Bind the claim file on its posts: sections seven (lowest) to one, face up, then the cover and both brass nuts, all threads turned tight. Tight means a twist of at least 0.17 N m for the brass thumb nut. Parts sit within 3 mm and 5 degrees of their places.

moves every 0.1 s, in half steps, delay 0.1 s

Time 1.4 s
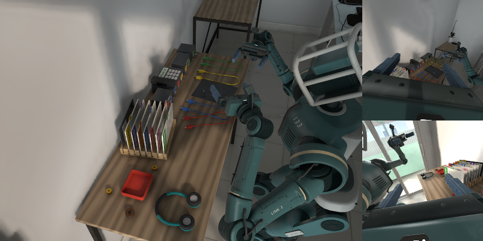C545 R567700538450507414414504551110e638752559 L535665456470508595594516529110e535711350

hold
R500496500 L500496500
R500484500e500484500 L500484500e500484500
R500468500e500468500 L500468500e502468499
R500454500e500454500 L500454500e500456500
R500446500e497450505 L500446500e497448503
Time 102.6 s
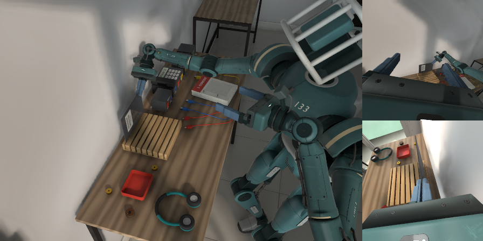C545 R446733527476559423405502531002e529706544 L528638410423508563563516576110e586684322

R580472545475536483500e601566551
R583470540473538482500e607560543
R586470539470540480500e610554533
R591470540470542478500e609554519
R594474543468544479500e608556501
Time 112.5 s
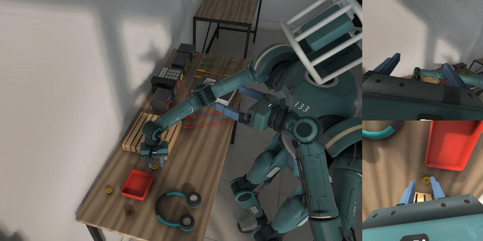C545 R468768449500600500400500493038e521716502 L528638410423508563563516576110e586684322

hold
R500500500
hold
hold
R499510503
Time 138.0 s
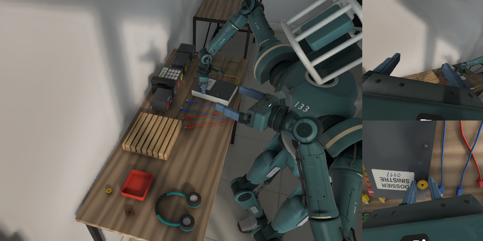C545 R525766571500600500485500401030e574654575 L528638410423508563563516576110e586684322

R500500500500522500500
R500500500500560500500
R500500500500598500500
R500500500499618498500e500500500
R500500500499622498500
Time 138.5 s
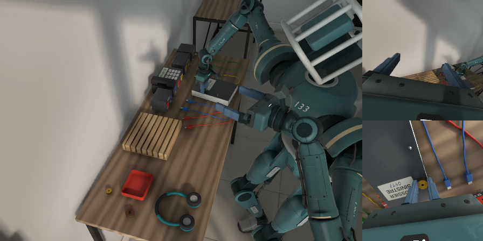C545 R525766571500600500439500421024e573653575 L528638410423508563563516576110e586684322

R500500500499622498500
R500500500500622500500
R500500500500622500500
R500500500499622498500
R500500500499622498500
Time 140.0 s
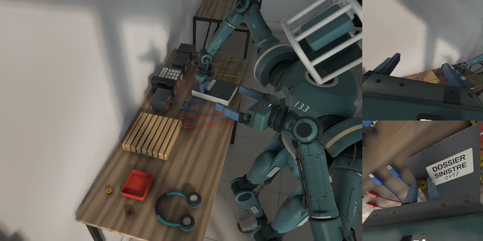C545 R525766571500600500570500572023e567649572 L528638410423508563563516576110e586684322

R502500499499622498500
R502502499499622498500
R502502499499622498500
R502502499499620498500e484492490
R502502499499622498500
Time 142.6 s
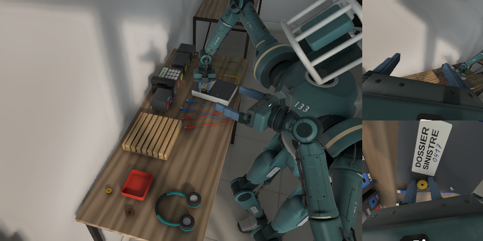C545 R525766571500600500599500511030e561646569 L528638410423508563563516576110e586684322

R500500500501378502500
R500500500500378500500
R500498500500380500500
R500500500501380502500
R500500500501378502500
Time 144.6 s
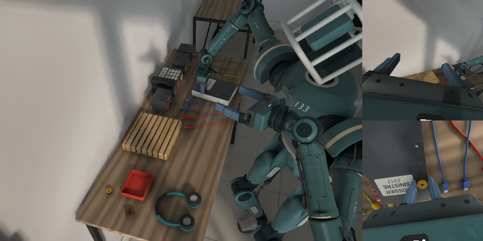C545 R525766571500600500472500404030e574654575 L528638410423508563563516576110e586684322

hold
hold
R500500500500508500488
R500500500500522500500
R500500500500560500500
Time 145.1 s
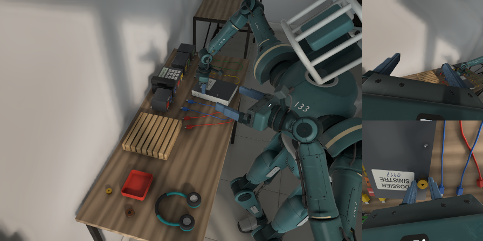C545 R525766571500600500483500401030e574654575 L528638410423508563563516576110e586684322

R500500500499596498500
R500500500499616498500
R500500500499620498500
R500500500500620500500e500498500
R500500500500620500500
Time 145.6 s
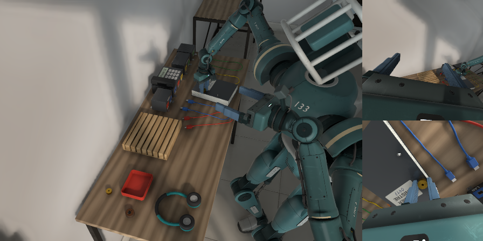C545 R525766571500600500417500444023e572653575 L528638410423508563563516576110e586684322

R500500500500620500500
R500500500499622498500
R500500500499622498500
R500500500499620498500
R500500500500620500500
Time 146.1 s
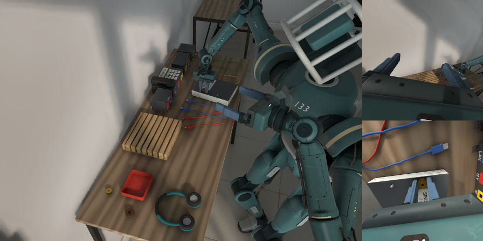C545 R525766571500600500411500546023e571652574 L528638410423508563563516576110e586684322

R500500500499620498500
R500500500499620498500
R500500500499620498500
R502500499500622500500
R502500499500622500500e494496496
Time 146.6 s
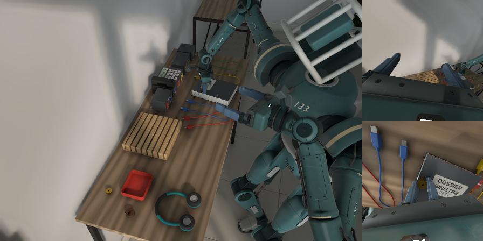C545 R525766571500600500497500600023e569650573 L528638410423508563563516576110e586684322

R502500499499620498500
R502500499499620498500
R502500499499620498500
R502500499499620498500
R502500499499622498500
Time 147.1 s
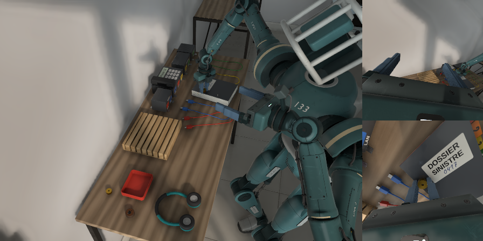C545 R525766571500600500587500550023e566648571 L528638410423508563563516576110e586685322

R502500499499622498500
R502500499499620498500
R502500499499620498500
R502500499499620498500
R502500499499614498500e479492488
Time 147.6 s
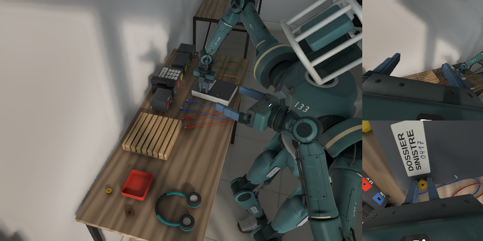C545 R525766571500600500585501448023e561645568 L528638410423508563563516576110e586685322

R502500499499574498500
hold
R502500499498506501500
hold
hold
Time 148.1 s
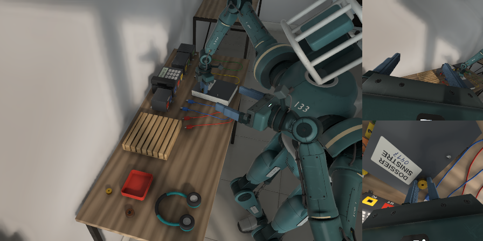C545 R525766571500600500546500411023e558644566 L528638410423508563563516576110e586684322

R502500499499500498515
hold
R498500501
hold
hold
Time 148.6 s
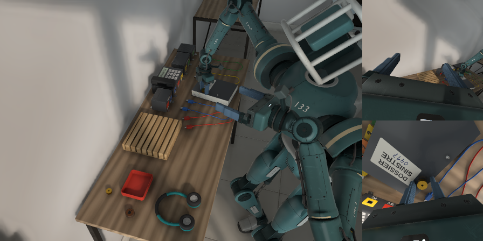C545 R525766571500600500545500411038e558644567 L528638410423508563563516576110e586684322

hold
R500486500
R500472500500496500500
R500458500501482502500
R500454500500464500500
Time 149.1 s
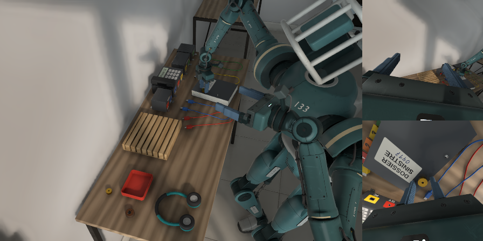C545 R525763571500600500548500412038e559642566 L528638410423508563563516576110e586684322

R498462501500438500500
R500478500500414500500
R495490497501396502500
R487496492501386502500
R474494483500382500500
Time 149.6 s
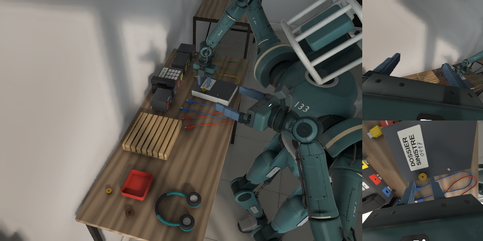C545 R524756571500600500593500463038e567639567 L529638410423508563563516576110e586684322

R458492476500382500500
R443488468501382502500
R432488459501382502500
R424488453501384502500
R418490449500384500500
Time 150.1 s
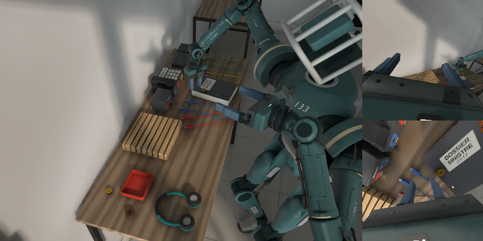C545 R511753563500600500578500563038e567647571 L529638410423508563563516576110e586684322

R414492448501388502500
R413494446501390502500
R418496449501396502500e470682497
R421498452501400502500
R418500449501398502500
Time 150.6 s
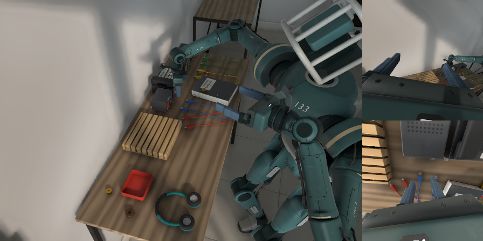C545 R489752550500600500492500600038e560679574 L529638410423508563563516576110e586684322

R417506445501392502500
R416510443501386502500
R419512446501382502500
R424514449503382501500
R432518453503382501500
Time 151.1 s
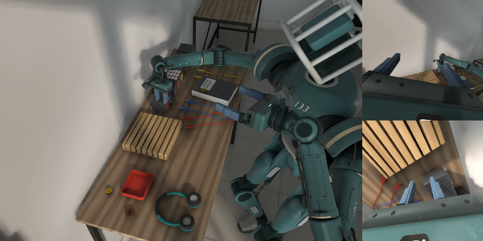C545 R468754536501600499412501548038e542703558 L528638410423508563563516576110e586684322

R442520458501382502500
R449520466501382502500
R457518470501384502500
R464518474501388502500
R474514479501402502500
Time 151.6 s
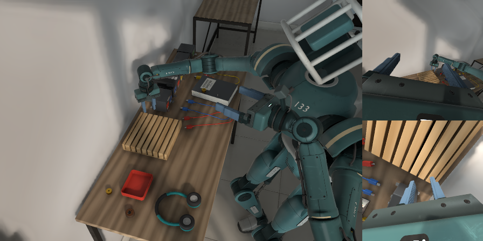C545 R455759526500600500414501449038e528703544 L528638410423508563563516576110e586684322

R483510487500426500500
R489506493500452500500
hold
hold
R501500502500500500500
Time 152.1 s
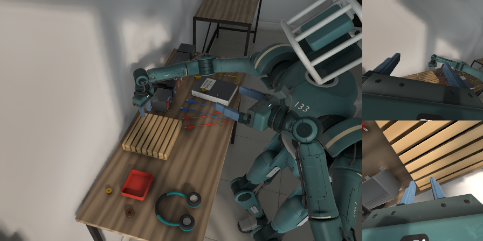C545 R451761524500600500448500415038e525702539 L528638410423508563563516576110e586684322

hold
hold
B501501501
B504505504
B510511508
B516517513
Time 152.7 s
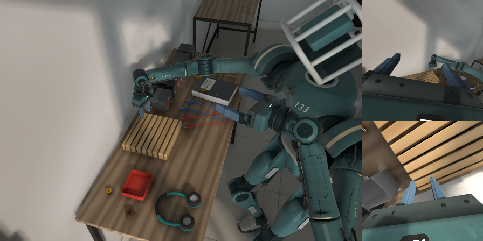C545 R450761522500600500448500415038e524702538 L528638409422508562563517576110e586684321

B521523518
B524528522
R501500497 B528532525
B531535527
B533537528
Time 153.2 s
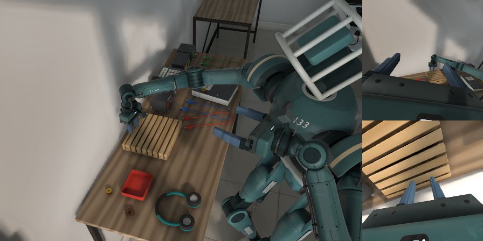C545 R438761492500600500455500411038e512702517 L524638386418508557557517580110e588684305

B533538529
B532538529
B531537528
B530534527
B527531524
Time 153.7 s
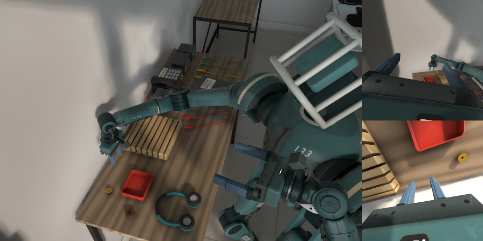C545 R425761450500600500464500407038e495702482 L521638353413508548548516586110e593684279

B523526521
B518521516
B514515512
B508509507
hold
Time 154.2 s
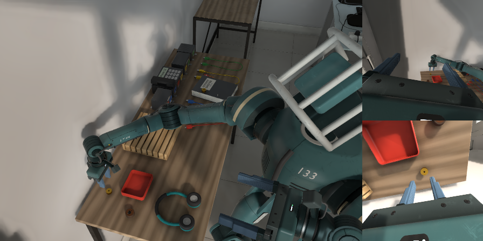C545 R418761424500600500470501405038e486702458 L521638333410508542543516589110e598684262

hold
hold
hold
hold
hold
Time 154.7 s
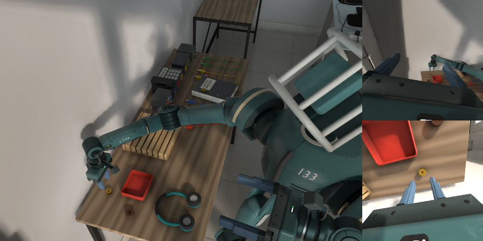C545 R418761424500600500470500405038e486702457 L521638333410508542543516589110e598684261

hold
R501512497
R505528496
R509542495
R507548496
R505546496
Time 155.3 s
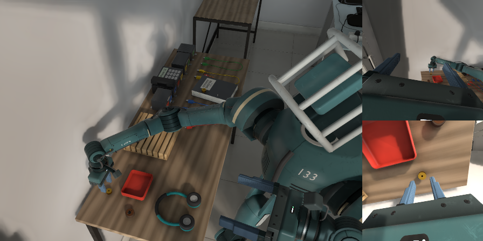C545 R420767423500600500470500405038e486704456 L521638333410508542543516589110e598684261

R501542497
R499534498
R500530500
R502518499
hold
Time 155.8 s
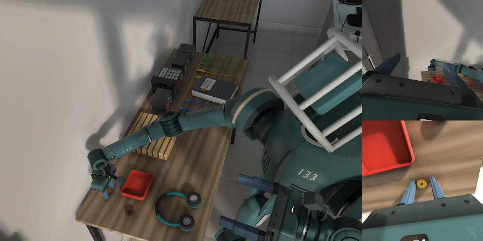C545 R420776423500600500470500405038e487708453 L521638333410508542543516589110e598684261

hold
hold
R498500501500500500462
hold
R500500500
hold
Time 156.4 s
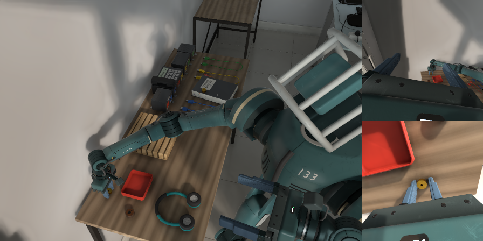C545 R420777423500600500470500405025e487708453 L521638333410508542543516589110e598684261

hold
hold
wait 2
R500480500
R501458504
R512436517500506500500
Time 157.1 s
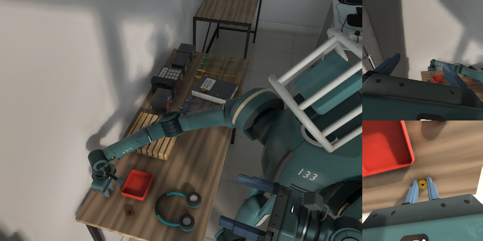C545 R420776423500600500470500405022e487707454 L521638333410508542543516589110e598684261

R529430537500512500500
R548450562500520500500
R560478581499526498500
R568498593499528498500
R568502593499528498500
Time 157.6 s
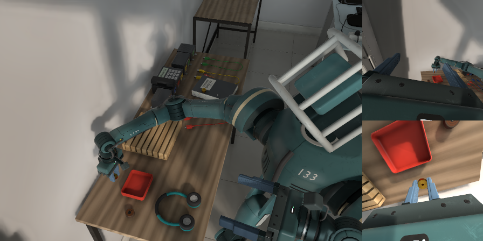C545 R429763434500600501458500409022e493702473 L521638333410508542543516589110e598684261

R570502593499528498500
R570502593499528498500
R570502591499528498500
R570502591499528498500
R572500590500530500500
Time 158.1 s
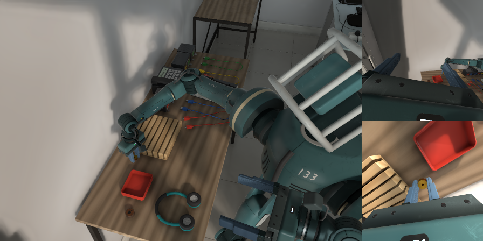C545 R446763458500600500437500423022e508687496 L521638333410508542543516589110e598684261

R572498590500530500500
R574498590499528498500
R574498590499528498500
R573496588500528500500
R575496587500528500500
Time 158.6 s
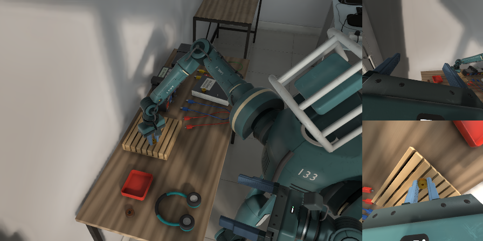C545 R465763481500600500419500441022e518659502 L521638333410508542543516589110e598684261

R576494584500528500500
R576494584500528500500
R577492582499528498500
R578492584499528498500
R578490584500528500500
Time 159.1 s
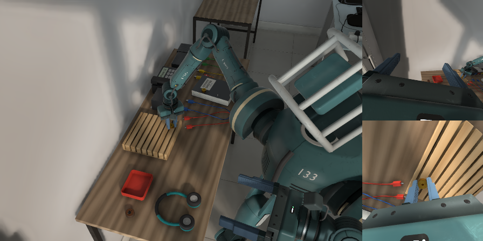C545 R485761503500600500407500464022e528645502 L521638333410508542543516589110e598684261

R579490581502528499500
R581488579502528499500
R582488578499528498500
R583488580500528500500
R582488578500528500500
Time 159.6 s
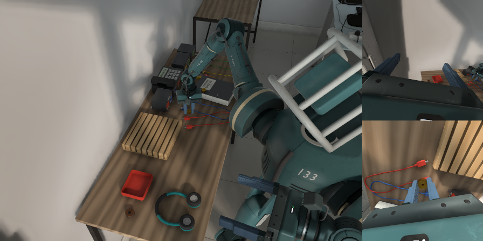C545 R506758524500600500401500489022e542641504 L521638333410508542543516589110e598684261

R582486578500528500500
R582486578499528498500
R582486578501528497500
R582486576502526499500
R579486575500522500500
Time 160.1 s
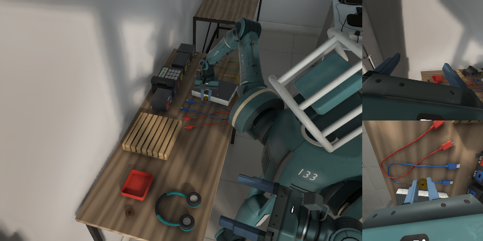C545 R528755545500600500401500514022e558643506 L521638333410508542543516589110e598684261

R574490571500516500500
R552502550
R530514528502504499500
R512514511
R504508505
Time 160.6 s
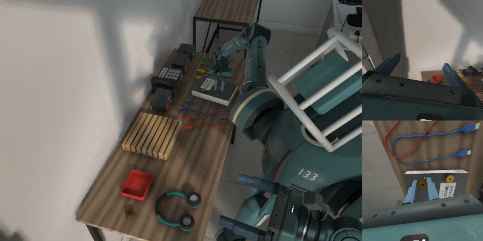C545 R544754559500600500403500526022e567649508 L521638333410508542543516589110e598684261

hold
hold
hold
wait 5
R497514503
R496528506
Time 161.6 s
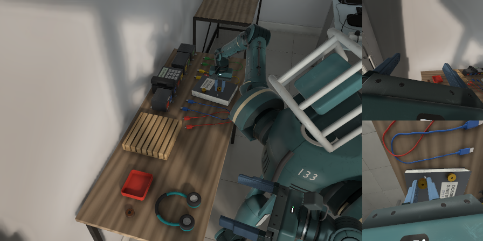C545 R544755560500600500404500526022e567650508 L521638333410508542543516589110e598684261

R496534506
R499530503500496500500
R500520500500484500500
R500512500500470500500
R500508500500464500500
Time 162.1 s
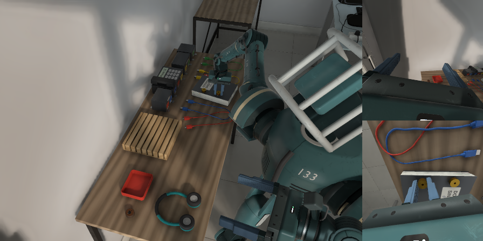C545 R544762561500600500402500519022e566656510 L521638333410508542543516589110e598684261

R500506500500462500500
R498506501500462500500
R498508501500464500500
R497508499500476500500
R497508499
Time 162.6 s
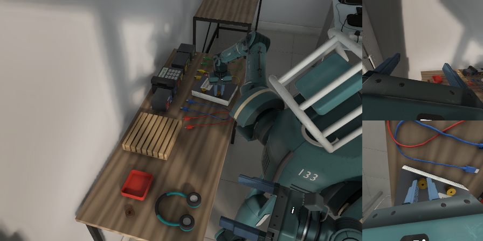C545 R544763561500600500401500487022e568659510 L521638332410507542543516589110e598684261

hold
hold
R497506497498512501500
R497504497498520501500
R497504497500506500500
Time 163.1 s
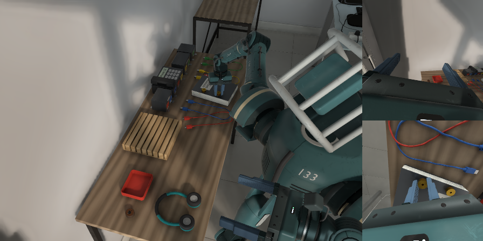C545 R544763561500600500401500489022e568659510 L521638333410508542543516589110e598684261

R496504499500486500500
R496504501498474501500
R496504501498474501500
R498504501501494502500
R500504500501516502500
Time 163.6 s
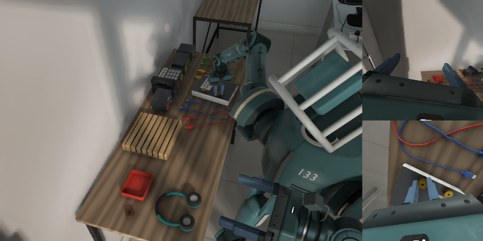C545 R543763561500600500403500476022e569660510 L521638333410508542543516589110e598684261

R501504502500528500500
R502504499499526498500
R502504499500508500500
R503504497500486500500
R503504497500474500500
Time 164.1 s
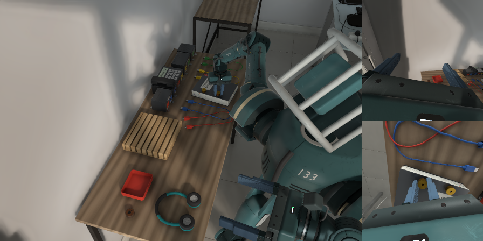C545 R543763561499600500401499489022e568659510 L521638333410508542543516589110e598684261

R501504496499474498500
R501504496497494499500
R499504496498514501500
R499506498498516501500
R500508500
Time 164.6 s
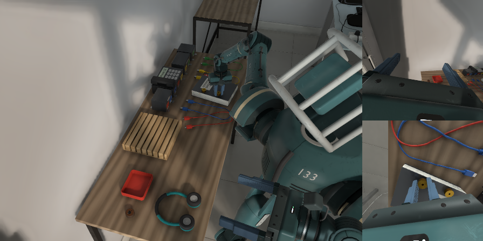C545 R544763561499600500401499483022e569659510 L521638333410508542543516589110e598684261

hold
hold
hold
R497506499499514498500
R497504497499522498500
R497504497500506500500
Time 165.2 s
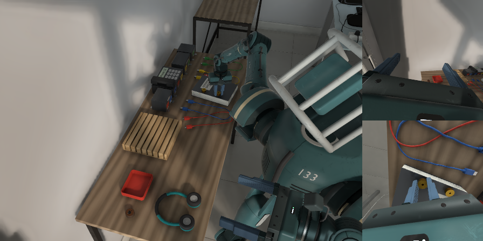C545 R544763561500600500401500487022e569659510 L521638333410508542543516589110e598684261

R496504499500486500500
R496504501500474500500
R497504503498476501500
R499504504499494503500
R501504504501514502500
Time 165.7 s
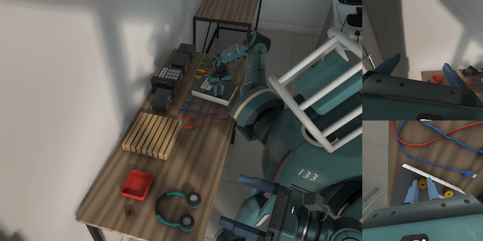C545 R543763561500600500402500478022e569660510 L521638333410508542543516589110e598684261

R503504503500528500500
R504504501499526498500
R504504499499508498500
R505504496500486500500
R504504494500474500500
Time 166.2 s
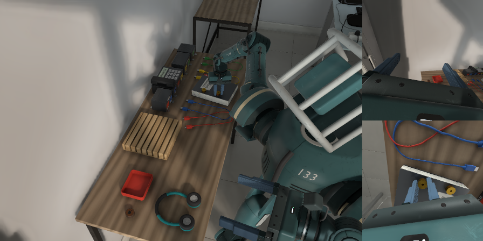C545 R543763561500600500400500491022e568659510 L521638333410508542543516589110e598684261

R502504493500476500500
R500504494499494498500
R498504494499514498500
R497506497498516501500
R496508501498508501500
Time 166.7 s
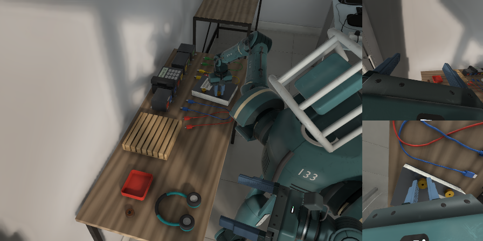C545 R544763561500600501402500481022e569659510 L521638333410508542543516589110e598684261

hold
hold
hold
R495506497500512500500
R494504496500520500500
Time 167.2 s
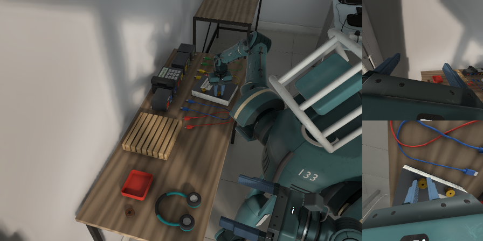C545 R544763561500600500401500484022e569659510 L521638332410507542543516589110e598684261

R493504498500506500500
R494504502498486501500
R495504504499474503500
R496504508501476502500
R500504506500494500500
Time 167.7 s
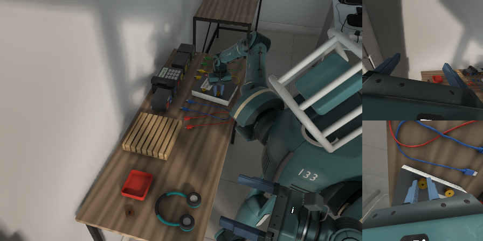C545 R543763561500600500402500482022e569659510 L521638333410508542543516589110e598684261

R501504504500514500500
R503504503500528500500
R506504500500528500500
R508504498499508498500
R506502494499486498500
